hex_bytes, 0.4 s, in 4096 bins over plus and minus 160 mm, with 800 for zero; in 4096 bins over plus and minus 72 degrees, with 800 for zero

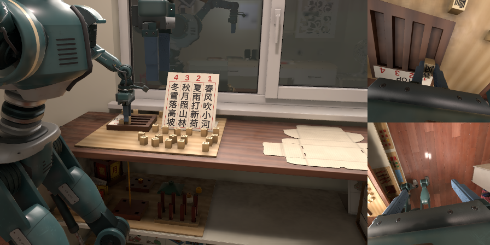R -46 86 643, 0 100 0, -12 0 -99, 110. L -252 418 1478, 0 100 0, -13 0 -99, 23. Base. Camera 478, 0 28 96, 100 0 0

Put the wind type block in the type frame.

8008008008008008000007ED7FC896800800800FFF800800800
